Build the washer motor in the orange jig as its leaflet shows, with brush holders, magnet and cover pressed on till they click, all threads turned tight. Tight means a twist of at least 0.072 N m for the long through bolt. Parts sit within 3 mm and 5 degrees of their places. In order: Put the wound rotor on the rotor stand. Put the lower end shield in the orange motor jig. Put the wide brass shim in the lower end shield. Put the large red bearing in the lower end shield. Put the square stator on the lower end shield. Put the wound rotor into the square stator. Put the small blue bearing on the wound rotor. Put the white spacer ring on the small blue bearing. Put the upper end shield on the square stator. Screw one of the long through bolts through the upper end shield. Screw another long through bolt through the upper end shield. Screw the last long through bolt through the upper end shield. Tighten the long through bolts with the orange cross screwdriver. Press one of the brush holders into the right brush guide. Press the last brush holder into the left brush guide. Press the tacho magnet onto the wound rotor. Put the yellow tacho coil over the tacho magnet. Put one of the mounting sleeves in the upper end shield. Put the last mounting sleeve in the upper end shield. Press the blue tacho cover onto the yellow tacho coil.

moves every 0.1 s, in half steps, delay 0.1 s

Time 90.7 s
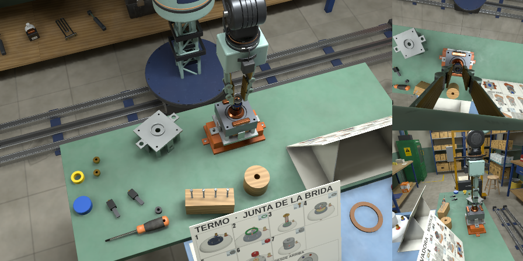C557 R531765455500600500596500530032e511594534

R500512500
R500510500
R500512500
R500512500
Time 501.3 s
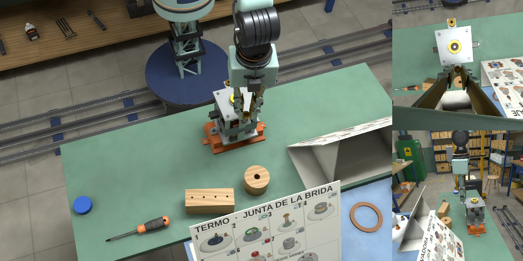C557 R536761437500600500600500505022e514602526

R500508500
R500512500
R500512500
R500510500
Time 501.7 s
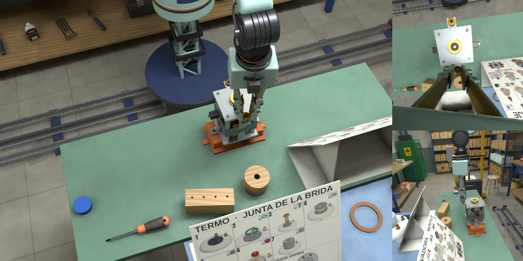C557 R536763437500600500600500505022e514603526

R500510502
R500510500
R500510500
R500508500
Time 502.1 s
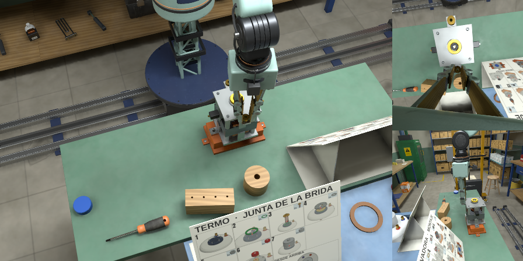C557 R536765437500600500600500505022e514604525

R500510500
hold
hold
hold
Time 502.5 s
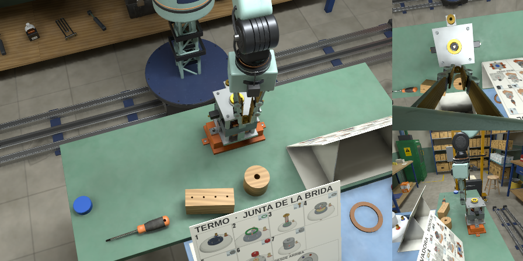C557 R536767437500600500600500505022e515605524

R500500500500500500519
hold
hold
hold
hold
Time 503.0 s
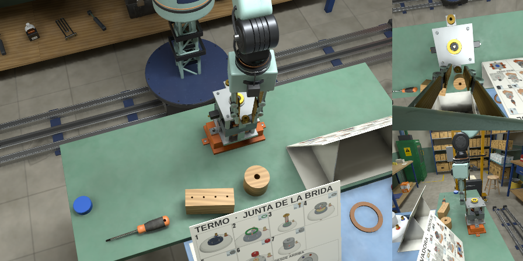C557 R536767437500600500600500505041e514605524

hold
R500492500
R500476500
R494462499
R483454494
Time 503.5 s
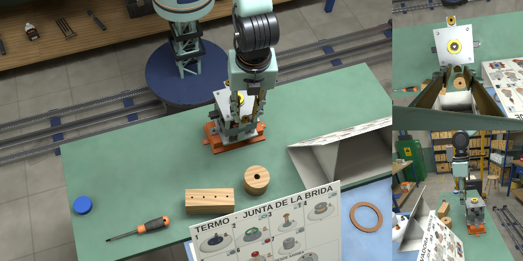C557 R536764437500600500600500505041e514604525

R462462487
R437478478
R416500470
R405518463
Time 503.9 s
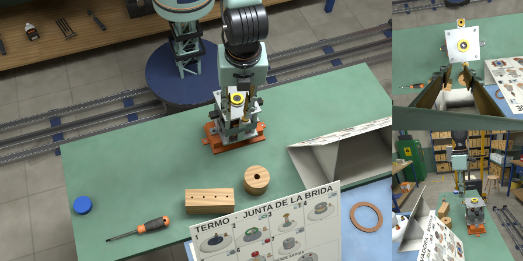C557 R527757434500600500600500505041e510601527

R401528462
R401534464
R401536462
R401538464
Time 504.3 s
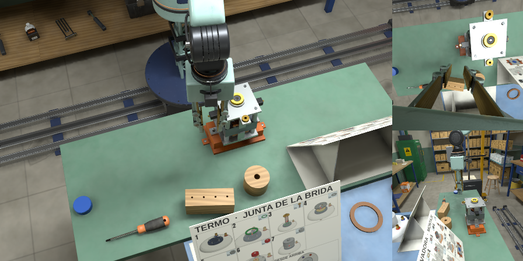C557 R507763426501600501600499505041e498606520

R401538464
R401538464
R401538464
R401538464
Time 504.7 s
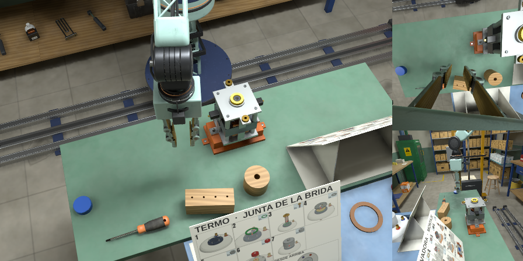C557 R484771417501600501600499505041e484616511

R401538464
R401538464
R401538462
R401538462
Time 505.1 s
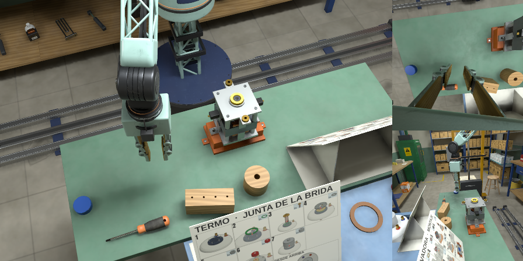C557 R464779410501600501600499505041e472627505

R401538464
R401540464
R401538462
R403538462
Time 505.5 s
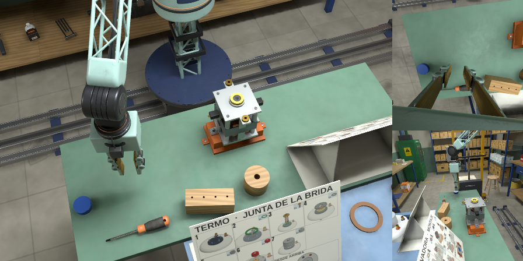C557 R446786403501600501600499505041e463636501

R401538462
R401540464
R403538464
R407536465
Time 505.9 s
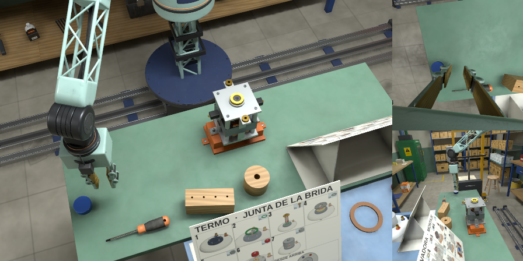C557 R423794394501600501600499505041e448655495

R417532468
R432528472
R451522478
R466514486
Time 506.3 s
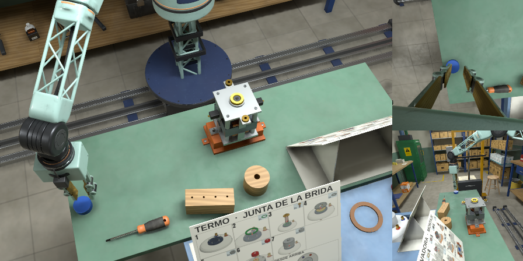C557 R410799389501600501600499505041e440667493

R481508492
hold
hold
hold
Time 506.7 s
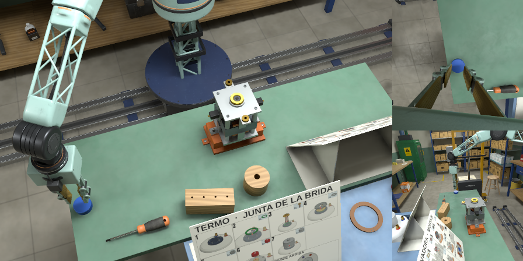C557 R406801388500600500600500505041e438672492

hold
R500508500500500500537
R500516500
R500522498
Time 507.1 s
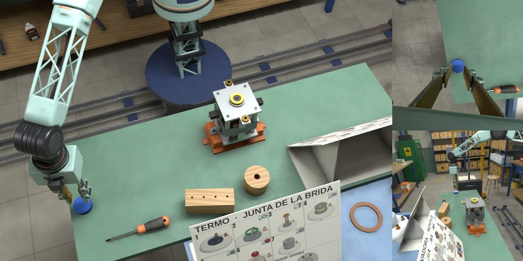C557 R406802388500600500600500505041e438672492

R502520498
R502520500
R500524502
R500532500
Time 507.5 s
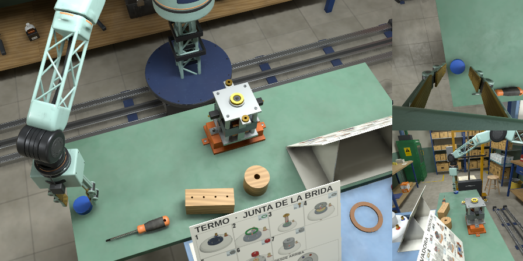C557 R407806388500600500600500505078e438675491

R500540500
R500540500
R500528500
R500514500
